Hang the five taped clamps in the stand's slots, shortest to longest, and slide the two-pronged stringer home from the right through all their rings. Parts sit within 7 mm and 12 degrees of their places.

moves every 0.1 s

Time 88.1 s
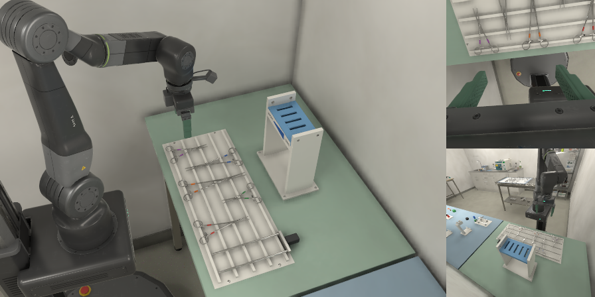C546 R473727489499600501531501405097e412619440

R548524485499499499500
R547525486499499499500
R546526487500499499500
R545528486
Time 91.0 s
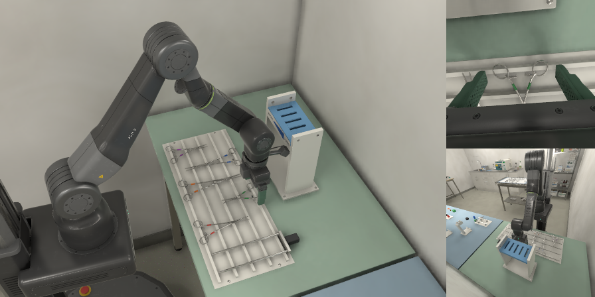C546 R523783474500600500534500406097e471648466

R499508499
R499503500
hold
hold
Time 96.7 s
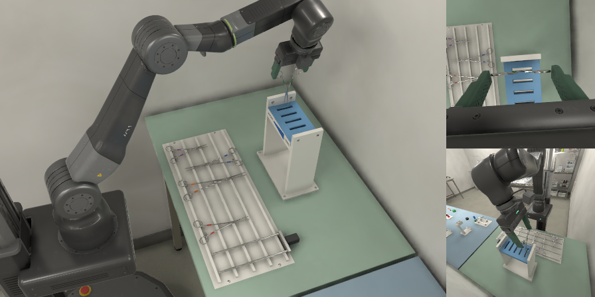C546 R546700514486592537594500534085e465642464

R500522496
R499524498
R499532500
R499539500
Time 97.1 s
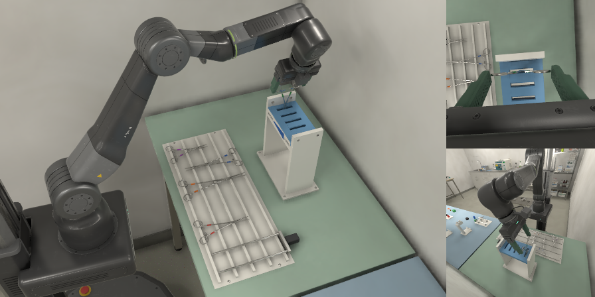C546 R546714514486591538594500534085e466643463

R499540499
R498536498
R498526498
R499514499500500500512
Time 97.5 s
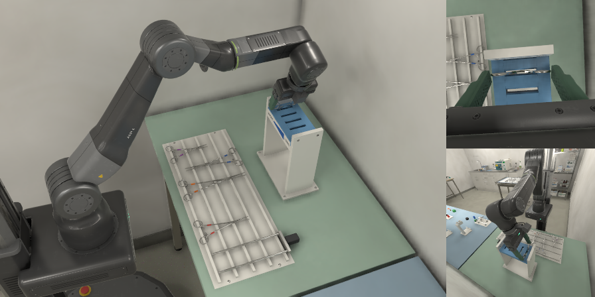C546 R546727514486591538594500534085e469646464

R499505499
hold
hold
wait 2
R499493500
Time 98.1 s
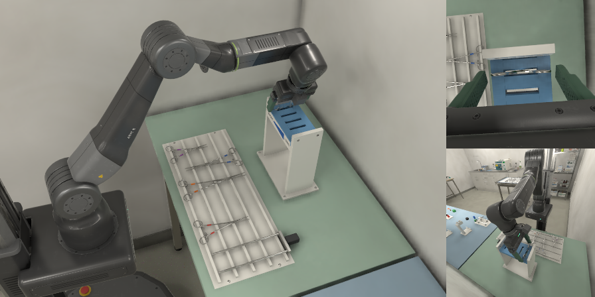C546 R546728514486591538594500534097e469646464

R497485500
R489476500500501500500
R478472500499503500500
R466481501498508501500
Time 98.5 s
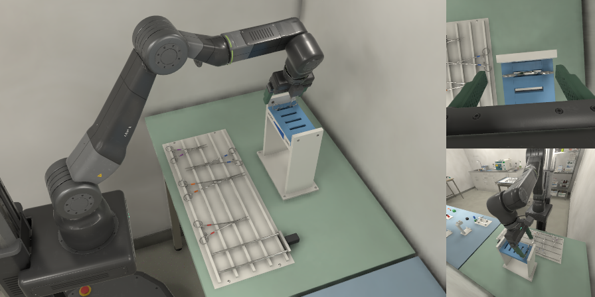C546 R542720514487592538595500532097e464641463

R457494502497514502500
R457501502495517502500
R459504501495517503500
R461507501495517503500
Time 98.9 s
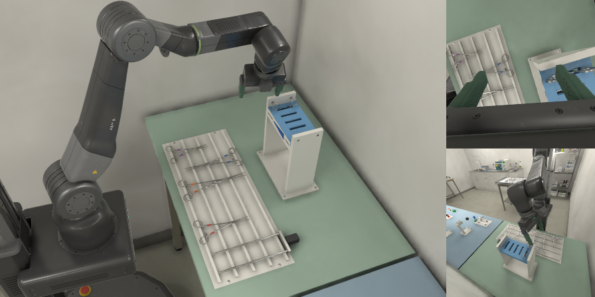C546 R523719515492593535599505509097e448631460

R462508501495518502500
R462510501495518502500
R463512500495517503500
R464515500495517503500
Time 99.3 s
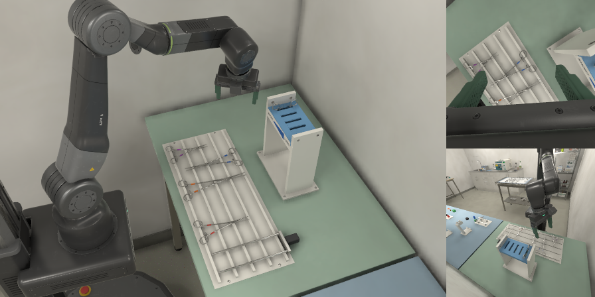C546 R507724515498596529598508481097e436626458

R464517500495518502500
R465519500495518502500
R466520500496518503500
R467522500496518503500
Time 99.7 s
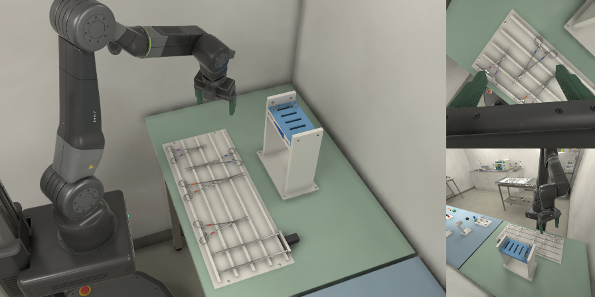C546 R492733515502598522589509455097e428624457

R467522500495517503500
R467522500495517503500
R468523500495518502500
R469524500495518502500
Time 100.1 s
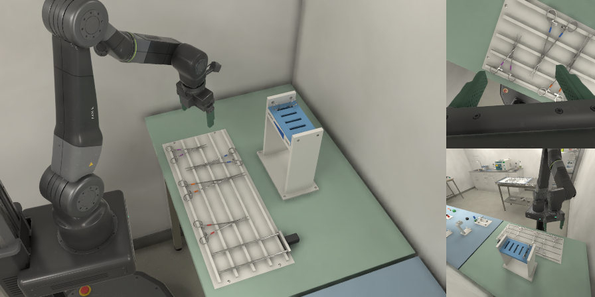C546 R479742516503599515576508435097e424624460

R469525500495518503500
R470526500496518503500
R472528500496518502500
R473531499495518502500
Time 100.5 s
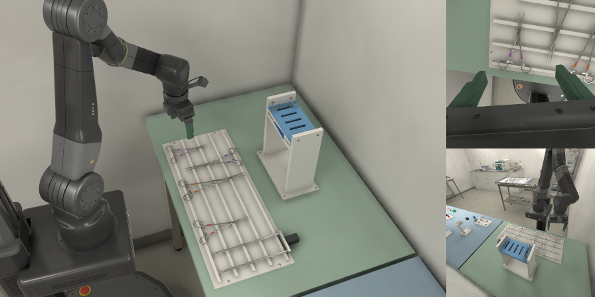C546 R466753516502600507555504416097e423626468

R475534499496516503500
R480538499497512502500
R485539500498507501500
R491530499
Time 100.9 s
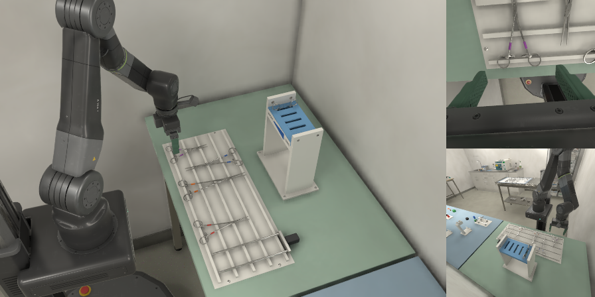C546 R456771516500600500535499406097e424632482

R497518499
R500507499
R500502499
hold
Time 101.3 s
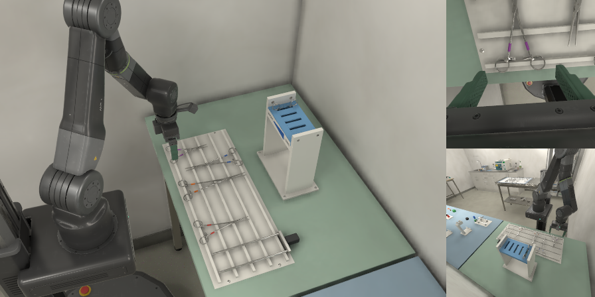C546 R455777516500600500535500406097e426635486

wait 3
R500499499
hold
R500499498
hold
hold
R500499499500501500500
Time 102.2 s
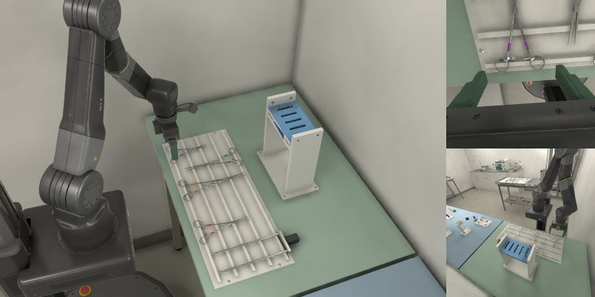C546 R455776516500600500535500406097e426635486

R500502499
R500508499
R500514499
R500517499
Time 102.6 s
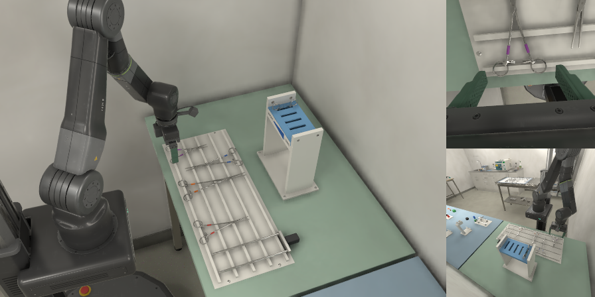C546 R455780516500600500534500406097e427637489

R500516499
R499511499
R499505499
hold
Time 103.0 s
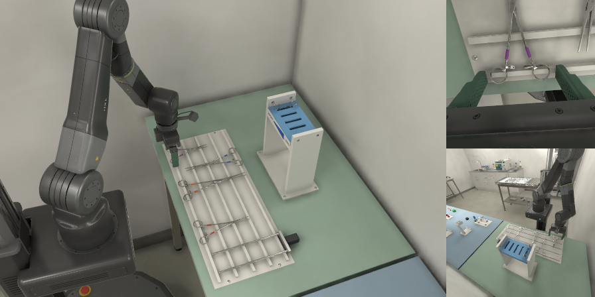C546 R455785516500600500534500406097e429641493

R500500499
R500500499500500500497
hold
hold
hold
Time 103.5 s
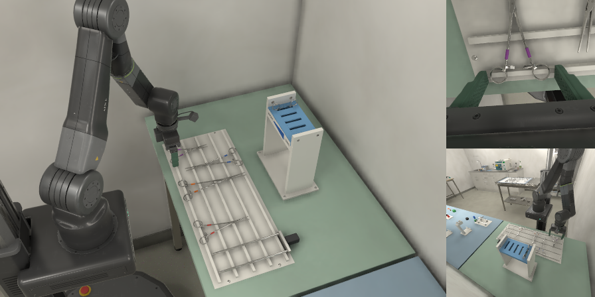C546 R455785516500600500534500406094e429641493

R500500499500500500497
hold
R500500499500500500497
hold
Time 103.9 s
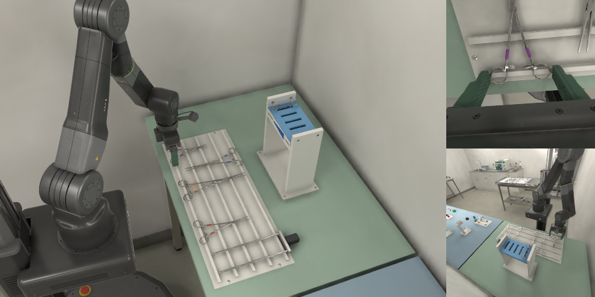C546 R455785516500600500534500406088e429641493

R500500499500500500497
hold
R500500499500500500497
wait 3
R501494500500500500496
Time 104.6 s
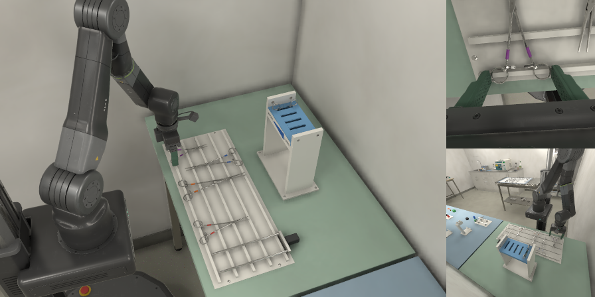C546 R455785516500600500534500406085e429641493

R502486500500500500509
R505473501
R509463502
R517457504
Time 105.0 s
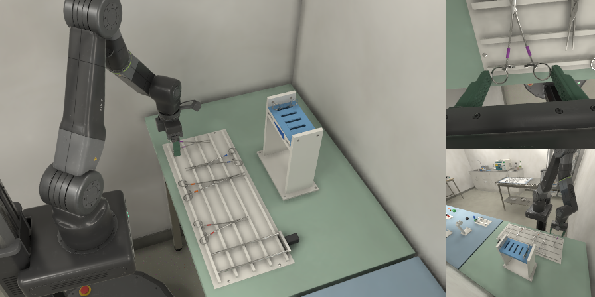C546 R458772517500600500534500406086e427634484

R523456504
R527456501499495500509
R527457496498489500500
R525460493498486500500
